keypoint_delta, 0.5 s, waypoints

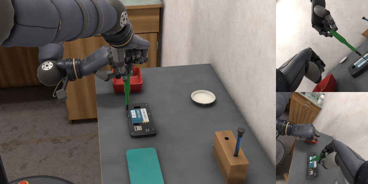R -31 464 776, 3 100 -1, 36 0 93, 1, tips 16 37 124, 16 61 125, 7 45 63, -10 43 56, -22 42 51. L -29 528 894, 85 49 20, -51 86 5, 0, tips 21 -44 81, 17 -48 124, 6 -44 74, -10 -40 66, -23 -38 60. Base. Camera 1489, 0 56 83, 100 1 0

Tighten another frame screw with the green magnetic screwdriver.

R504499497514499512485499503t503519493i503483494m500500500r500499500l501499501 Lt500500500i500500501m500500501r500500500l500500500 B500500500
